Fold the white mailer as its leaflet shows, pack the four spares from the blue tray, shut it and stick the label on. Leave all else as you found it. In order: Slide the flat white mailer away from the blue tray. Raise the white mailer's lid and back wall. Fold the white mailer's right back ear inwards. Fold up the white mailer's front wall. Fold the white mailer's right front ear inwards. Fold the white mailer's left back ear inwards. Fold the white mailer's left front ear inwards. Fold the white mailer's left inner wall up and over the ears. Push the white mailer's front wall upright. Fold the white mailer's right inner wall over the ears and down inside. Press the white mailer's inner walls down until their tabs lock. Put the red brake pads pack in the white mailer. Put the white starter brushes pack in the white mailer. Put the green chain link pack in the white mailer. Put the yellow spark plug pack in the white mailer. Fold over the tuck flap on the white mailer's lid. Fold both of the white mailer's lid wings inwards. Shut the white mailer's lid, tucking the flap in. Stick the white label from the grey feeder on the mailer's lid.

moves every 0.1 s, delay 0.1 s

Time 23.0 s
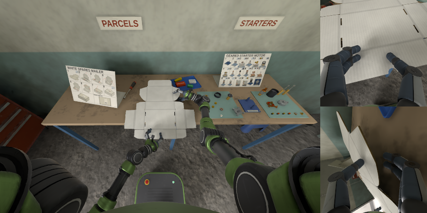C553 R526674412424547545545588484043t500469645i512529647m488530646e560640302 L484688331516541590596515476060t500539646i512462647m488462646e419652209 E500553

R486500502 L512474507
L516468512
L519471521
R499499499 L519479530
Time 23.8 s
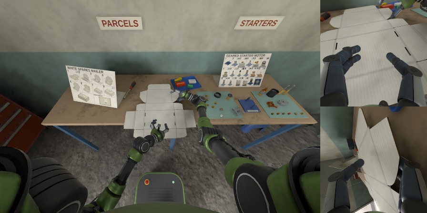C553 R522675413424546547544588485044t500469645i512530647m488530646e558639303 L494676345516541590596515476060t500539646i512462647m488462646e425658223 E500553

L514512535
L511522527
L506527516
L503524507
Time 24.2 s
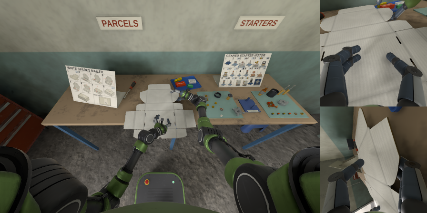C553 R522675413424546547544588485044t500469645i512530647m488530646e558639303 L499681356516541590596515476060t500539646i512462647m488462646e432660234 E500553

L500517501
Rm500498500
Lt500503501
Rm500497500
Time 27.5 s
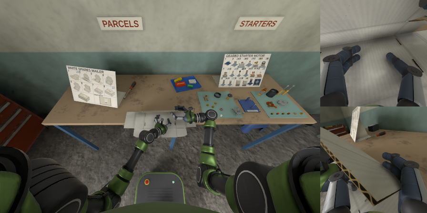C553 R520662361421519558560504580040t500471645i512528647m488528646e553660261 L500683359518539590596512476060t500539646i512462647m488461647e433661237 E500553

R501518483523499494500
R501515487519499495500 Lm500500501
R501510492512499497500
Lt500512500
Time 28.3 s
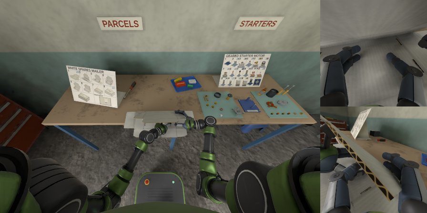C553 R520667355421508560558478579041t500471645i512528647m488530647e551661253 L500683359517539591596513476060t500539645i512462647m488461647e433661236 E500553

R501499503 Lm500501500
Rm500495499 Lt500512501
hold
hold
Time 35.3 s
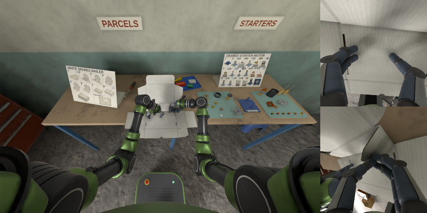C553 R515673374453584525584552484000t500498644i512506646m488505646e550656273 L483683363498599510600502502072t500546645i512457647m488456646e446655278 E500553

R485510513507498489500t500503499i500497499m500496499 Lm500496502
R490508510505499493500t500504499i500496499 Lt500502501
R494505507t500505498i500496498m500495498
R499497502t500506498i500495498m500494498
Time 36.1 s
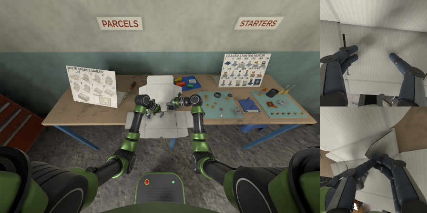C553 R513671378462587531590543490000t500498644i512505646m488504646e548656276 L483683363499599510600501501072t500546645i512457647m488456646e446655278 E500553

R529475476506498497500 Lm500495503
R528482457510497495500 Lt500501501
R521489443513497494500i500499500m500499500
R506495437514497494500 Lm500495502
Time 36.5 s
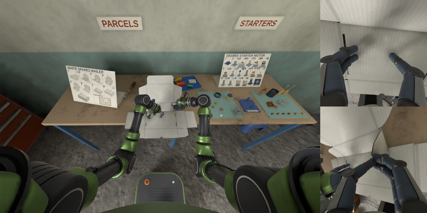C553 R522663369464586537591540495000t500498644i512506646m488505646e550657272 L483683363498599510600502502072t500545646i512457647m488456647e446655278 E500553

R489502436514497494500 Lt500502500
R476507438514496494500
R469510439514496494500
R467511440513496494500
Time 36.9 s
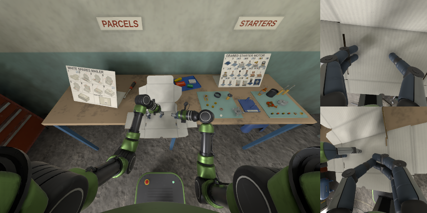C553 R519663350469581550594534504000t500497644i512506646m488505646e548661248 L483683364498599510600502502072t500545646i512457647m488456647e446655279 E500553

R466512440513496494500
R470515443514495495500
R478521446515494497500 Lt500501499
R485527449516493498500 Lm500494501
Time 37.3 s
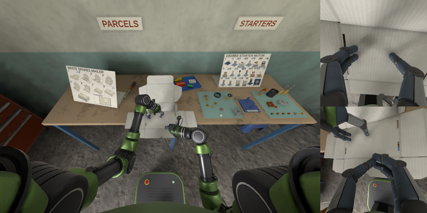C553 R508668331471574560596526513000t500497644i512506646m488505646e550658222 L483683364498599510600502502072t500545646i512457647m488456647e446655279 E500553

R489531452516492499500
R491537458516492500500t500499500 Lt500501500
R493543467516492500500
R495544478514493500500
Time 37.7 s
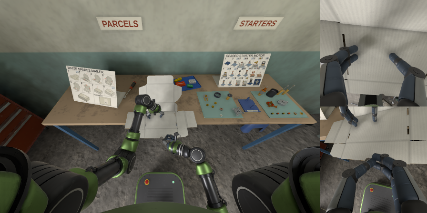C553 R504680315466561571594521527000t500497644i512506646m488505646e558647196 L483683364498599511600502501072t500545645i512457647m488456646e446655279 E500553

R497539489512494500500
R498528496508496500500 Lt500501501
R499516500
Lm500495501
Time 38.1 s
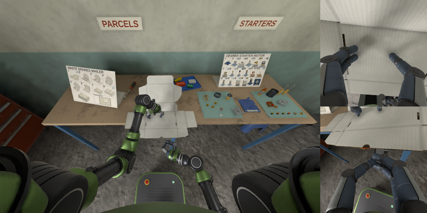C553 R503689312462554575592518534000t500497644i512505646m488505646e559645193 L483683364498599511600502501072t500545645i512457647m488456646e446655279 E500553

hold
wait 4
R499501501 Lm500495502
hold
hold
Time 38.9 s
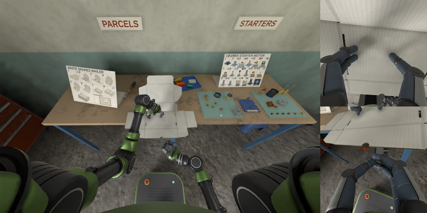C553 R503690312462553576592518534000t500497644i512505646m488505646e558646194 L483683364499599511600501501072t500545646i512457647m488456646e446655279 E500553

hold
R500513515
R499526529
R499536541500499500500
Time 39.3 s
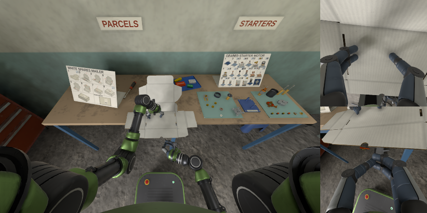C553 R503692314462553576592518534000t500497644i512505646m488505646e558646195 L483683364499599511600501501072t500545646i512457647m488456646e446655279 E500553

R499535541
R500508522
R500477500499500499500
R500451490498501500500
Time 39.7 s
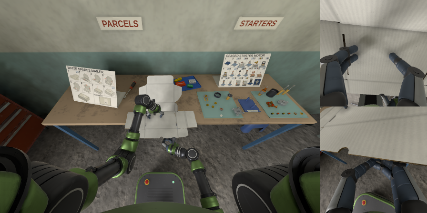C553 R503700324461553575592518535000t500497644i512505646m488505646e553653206 L483683363499599510600501501072t500545646i512457647m488456646e446655278 E500553

R499441494497502500500
R499442507496502500500 Lt500500499
R499447520494502500500
R499456532492502501500
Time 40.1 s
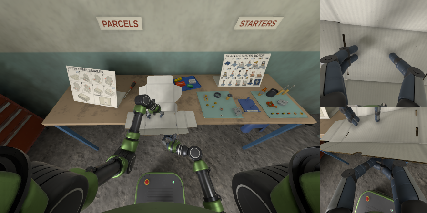C553 R503683324462556574592519533000t500497644i512506646m488505646e554651203 L483683364498599511600502501072t500545645i512457647m488456646e446655279 E500553

R499466540490502502500 Lm500495502
R499479544489501503500 Lt500500501
R499491543489501503500
R499500537491501502500
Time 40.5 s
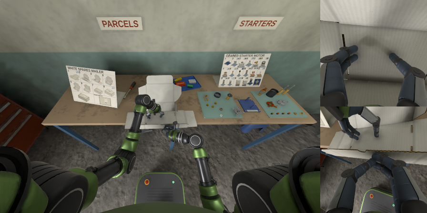C553 R503673335462563568592525529000t500496644i512504645m488504646e551657216 L483683364498599511600502501072t500545645i512457647m488456646e446655279 E500553

R499505530493501502500
R499506522495501502500
R499507514t500501500
R499505508
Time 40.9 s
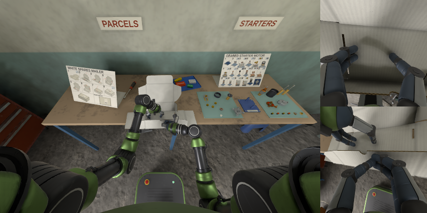C553 R503674344461567563592530526000t500496644i512504645m488504646e549660229 L483683364498599511600502502072t500545645i512457647m488456646e446655279 E500553

R499503504499500500500
hold
R499500500499500500500
R500496494495501504500
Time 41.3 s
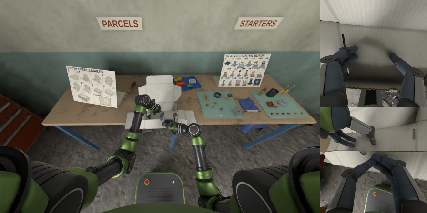C553 R503674345460568562592530526000t500496644i512504645m488504646e549660231 L483683364498599511600502502072t500545645i512457647m488456646e446655279 E500553

R501492485490502507500
R501492475484502507500
R503496467481502506500t500500499
R513503462482503507500t500499500
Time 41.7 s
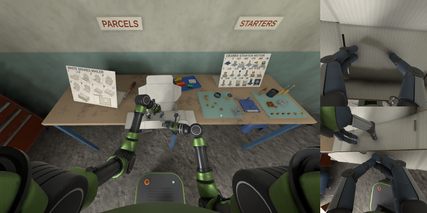C553 R503672340457572555590539520000t500496644i512504645m488504646e549660230 L483683364498599511600502502072t500545645i512457647m488456646e446655279 E500553

R525510462485505509500t500500501
R538514471488506510500t500500501
R547515482490507511500
R552514492490507511500
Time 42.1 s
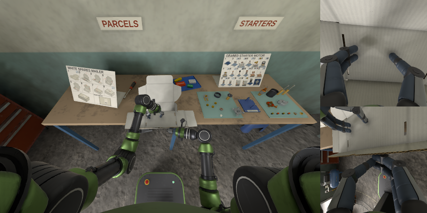C553 R512674328452575545586550508000t500496644i512505646m488504646e546658222 L483683364498599511600502502072t500545645i512457647m488456646e446655279 E500553

R555514498490508511500
R557514501490508511500
R556513502491508511500 Lt500499500m500496502
R546510505
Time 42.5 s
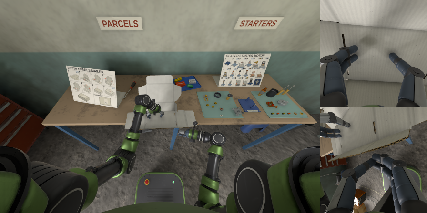C553 R530679327446573541579561495000t500496644i512505646m488504646e539659224 L483683364498599511600502502072t500545645i512457647m488456646e446655279 E500553

R534505511497503504500
R519497524
R508492536
R497489544
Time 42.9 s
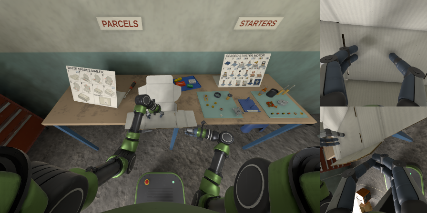C553 R540680331443572540575565490000t500496644i512505646m488504646e540660232 L483683364498599511600502502072t500545645i512457647m488456647e446655279 E500553

R489490546
R481491542
R475492535499500499500t500506497i500496498m500496498 Lt500500501
R468492527496499497500i500495498m500495498
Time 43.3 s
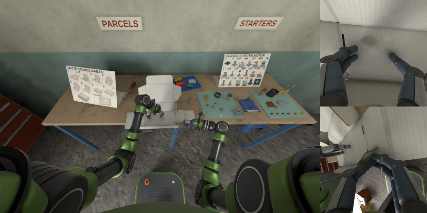C553 R537677345444572540575565490000t500497644i512505646m488505646e547661243 L483683364498599511600502502072t500545645i512457647m488455647e446655279 E500553

R463492519492498493500t500506497
R461493510490497491500t500506497i500494497m500494497
R460494502489496490500t500507497m500493497 Lm500497502
R462496494489495490500t500508497i500494498
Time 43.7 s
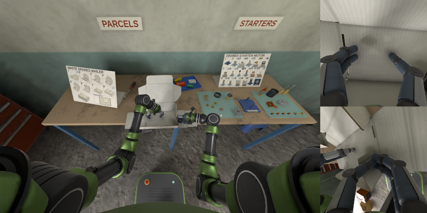C553 R526675351448579532580558486000t500498643i512505645m488504646e549661249 L483683364499599511600501502072t500545646i512457647m488455647e446655278 E500553

R465498488489495489500t500509497i500494498m500493497
R470500483490496490500t500501499i500499499m500498499
R476502482491496491500t500498500i500501500m500499500 Lt500500499
R482504482493497493500t500498500m500499500
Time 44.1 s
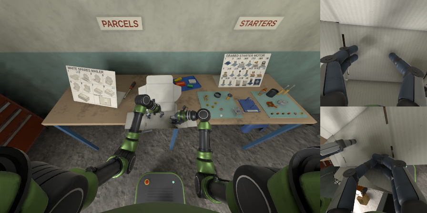C553 R515675347457588519587546484000t500498644i512506646m488505646e548661252 L483683364499599510600501502072t500545646i512457647m488456647e446655278 E500553

R487504485495497495500
R492503489i500499500
R496500494 Lm500497501
R504492503
